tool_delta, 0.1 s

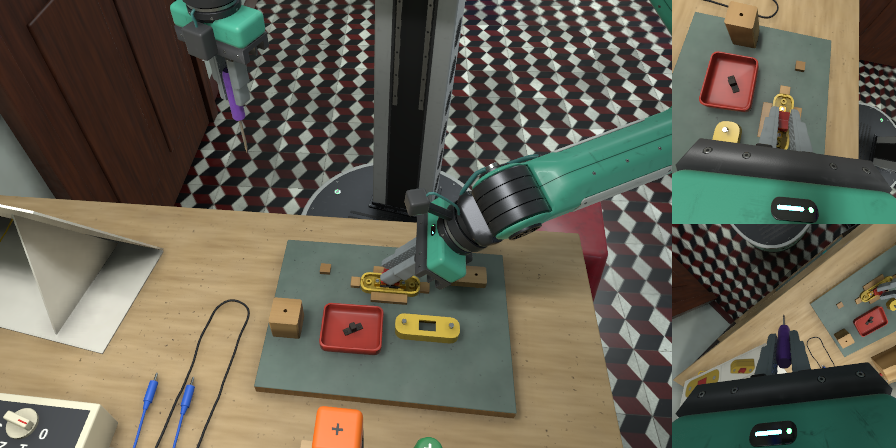R -157 437 604, 0 100 1, 83 1 -55, 16. L 51 642 449, -64 76 8, 12 1 99, 14. Camera 700, -3 77 64, 100 4 0

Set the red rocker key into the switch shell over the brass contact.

R500500500500500500484 L499499502500500500486
